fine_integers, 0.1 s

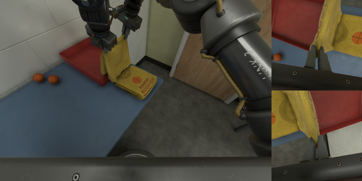R 696 57 1051, 18 29 -94, 53 77 34, 7. L 575 140 1052, 40 14 -90, -49 -80 -34, 7. Base. Head 0 54. Camera 123 0 1358, 58 0 -81, 0 -100 0
69632,5722,105095,8900,28770,5152,716,57528,14037,105164,-27137,8360,-5177,732,0,0,0,-14,9489

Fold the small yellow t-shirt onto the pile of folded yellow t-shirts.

68853,4631,104272,8907,28766,5161,495,56648,12847,104343,-27126,8391,-5166,480,0,0,-1,-24,9489
